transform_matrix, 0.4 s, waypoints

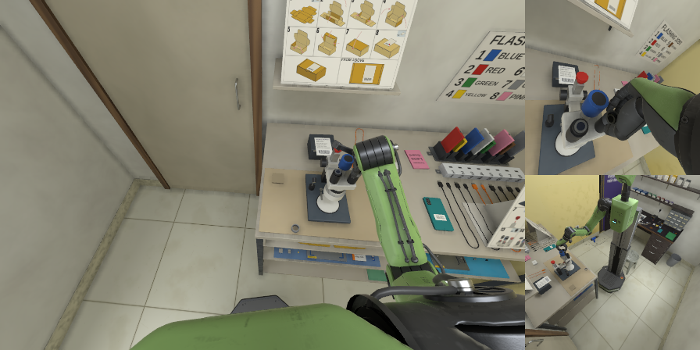R 484 -350 279, 3 0 -100, 66 -75 2, 23, tips 14 28 124, 24 65 125, 6 66 125, -10 43 56. Base. Camera 118 -7 822, 57 -6 -82, -11 -99 0
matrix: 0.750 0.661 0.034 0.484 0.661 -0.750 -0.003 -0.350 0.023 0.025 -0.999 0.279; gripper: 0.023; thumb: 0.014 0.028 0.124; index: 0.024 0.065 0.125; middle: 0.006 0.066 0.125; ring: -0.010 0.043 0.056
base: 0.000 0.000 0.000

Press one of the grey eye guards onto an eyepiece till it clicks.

matrix: 0.749 0.662 0.018 0.484 0.662 -0.750 0.007 -0.350 0.018 0.007 -1.000 0.264; gripper: 0.008; thumb: 0.018 0.054 0.115; index: 0.022 0.050 0.120; middle: 0.006 0.052 0.120
base: 0.000 0.000 0.001
